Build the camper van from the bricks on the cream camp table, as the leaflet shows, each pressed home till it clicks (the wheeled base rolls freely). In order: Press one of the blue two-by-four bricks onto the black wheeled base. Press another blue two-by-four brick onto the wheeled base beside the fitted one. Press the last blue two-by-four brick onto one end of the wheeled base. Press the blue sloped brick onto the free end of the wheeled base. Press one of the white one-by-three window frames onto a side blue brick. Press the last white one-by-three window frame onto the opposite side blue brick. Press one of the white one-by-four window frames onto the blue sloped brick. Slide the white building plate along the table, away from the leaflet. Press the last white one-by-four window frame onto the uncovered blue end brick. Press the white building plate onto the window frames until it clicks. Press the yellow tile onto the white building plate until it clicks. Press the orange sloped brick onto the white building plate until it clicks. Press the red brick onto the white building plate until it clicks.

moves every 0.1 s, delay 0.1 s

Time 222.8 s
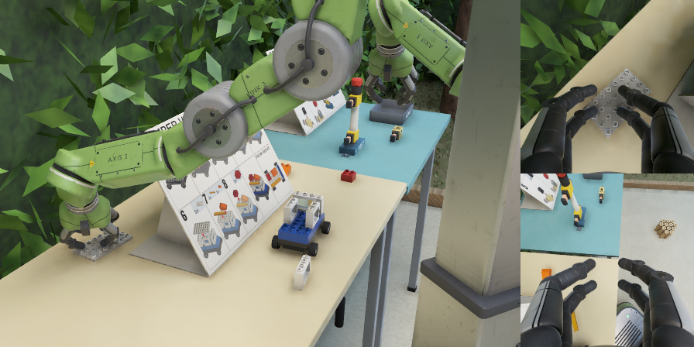C524 R578591576519582554594500466032t518476647i518524647m482524647r482476646e610563483 L414647507487581558598500522029t518523647i518477647m482478646r482523646e488564448

L492501472
L494501471
L496501471
L499501471
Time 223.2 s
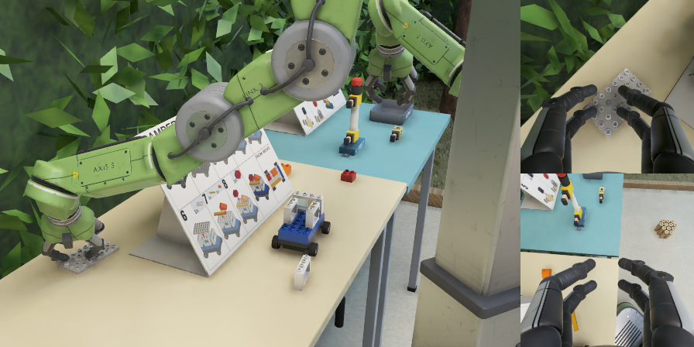C524 R578591576520582554594500466032t518476647i518524647m482524647r482476646e610563483 L410647496487581558598500522029t518523647i518477647m482477646r482522646e486564444

L503501471
L508501472r500501501
L511501473
L515501475m500500501
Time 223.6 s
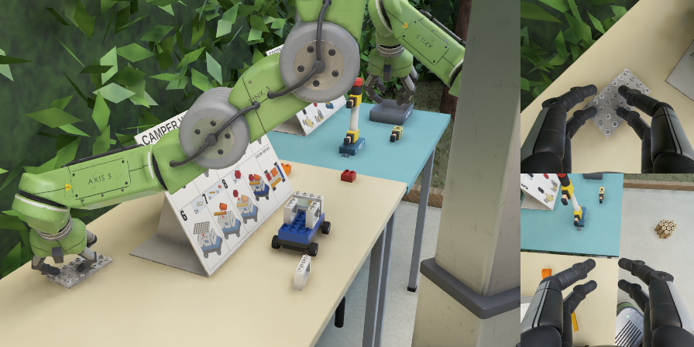C524 R578591576520582554594500466032t518476647i518524647m482524647r482476646e610563483 L410647484487581558598500522029t518523647i518477647m482477646r482522646e488565440

L519501477
L521501478m500501500
L523502480
L524502482r500502500
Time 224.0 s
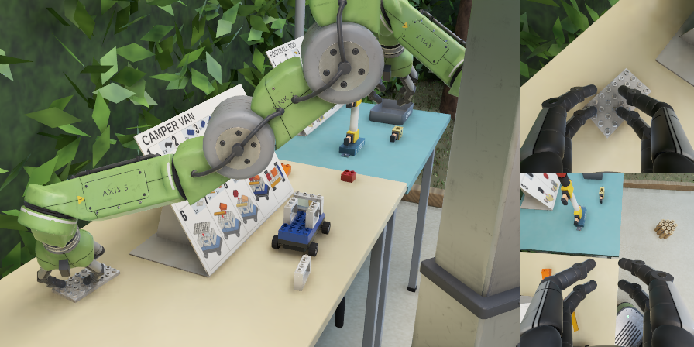C524 R578591576520582554594500466032t518476647i518524647m482524647r482476646e610563483 L417647474487581558598500522029t518523647i518477647m482477647r482522647e496567436

L526501484
L526501485
L526501486r500503501
L526501486r500503501
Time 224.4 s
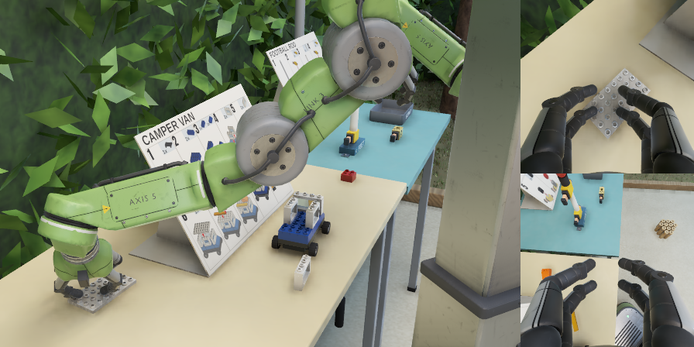C524 R578591576520582554594500466032t518476647i518524647m482524647r482476646e610563483 L427647467487581557598500522029t518523647i518477647m482478646r482522646e507568434

L525501487
L520501490r500503501
L514501494
L508501496
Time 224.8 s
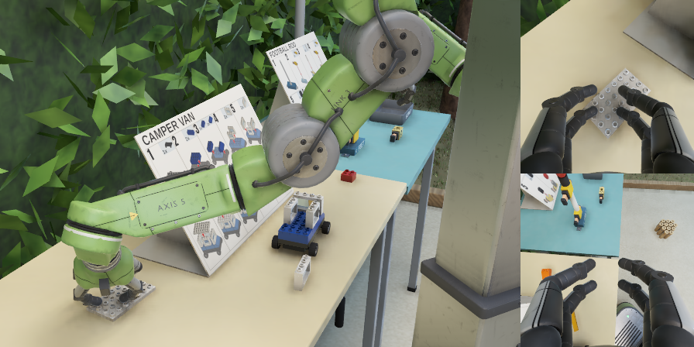C524 R578591576520582554594500466032t518476647i518524647m482524647r482476646e610563483 L436647462487581557598500522029t518523647i518477647m482478646r482522646e516568434

hold
hold
Lr500504501
R500499499t500497500i500503500m500503500r500498500
R496500496500498500500t500491500i500508500m500508500r500492500 L502496500
